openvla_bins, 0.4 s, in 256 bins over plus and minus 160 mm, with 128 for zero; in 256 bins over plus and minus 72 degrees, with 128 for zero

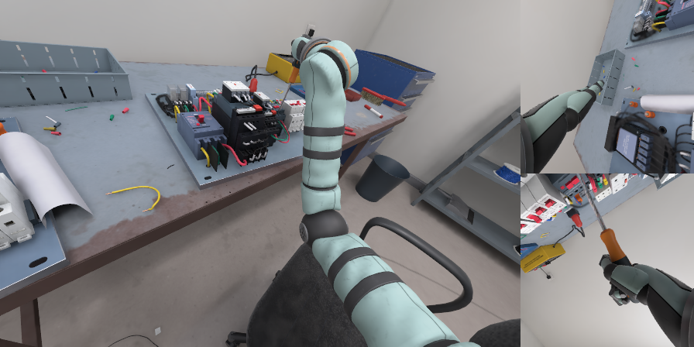R 135 -306 451, 59 -60 54, -81 -47 36, 0, tips 55 73 65, 17 34 55, 6 35 60. L -376 -137 136, -45 76 48, 29 63 -72, 24, tips 47 -87 63, 22 -121 81, 4 -127 89. Base. Head -28 15. Camera 314, 24 -72 -65

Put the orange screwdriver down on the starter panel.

117 133 120 138 97 98 0 128 128 128 128 130 129 128 128 128 128 128 128 128 128 128 77 128 128 128 128 128 128 128 128 128 128 128 128 128 128
